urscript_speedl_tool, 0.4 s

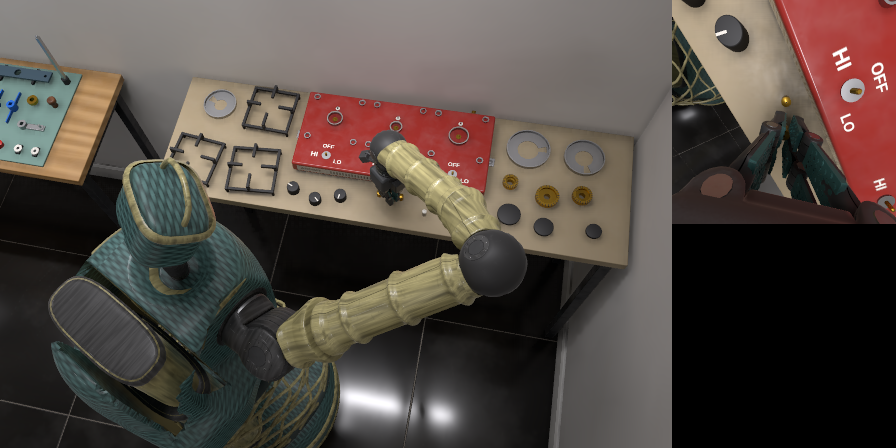R 17 1607 799, 0 100 0, 81 0 59, 8. Base. Camera 2482, -7 91 41, 100 8 0

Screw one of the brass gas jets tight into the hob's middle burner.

speedl(in_tool([0.071, 0.069, -0.111, 0.01, -0.01, -1.30]), a=5)
rq_move(242)
set_base([0.000, 0.000, 0.000])
